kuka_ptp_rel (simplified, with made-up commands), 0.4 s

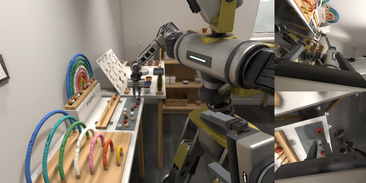R joints 75 119 -120 103 -92 47 -79, 114 -573 50, 0 0 -100, -88 48 0, 20. L joints 118 108 -124 125 -25 76 -172, 248 233 329, -9 -96 -25, 6 -26 96, 110. Torso joints 440. Base. Camera 488 456 587, -31 -85 -42, -93 37 -5

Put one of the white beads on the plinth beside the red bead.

R: PTP_REL {A1 2.13, A2 -5.92, A3 8.34, A4 -5.69, A5 3.30, A6 9.80, A7 0.11}
R: GRIP(14.5)
L: PTP_REL {A1 -0.06, A2 -0.01, A3 -0.17, A4 -0.05, A5 -0.06, A6 -0.04, A7 -0.21}
SET_torso({t1 1.0})
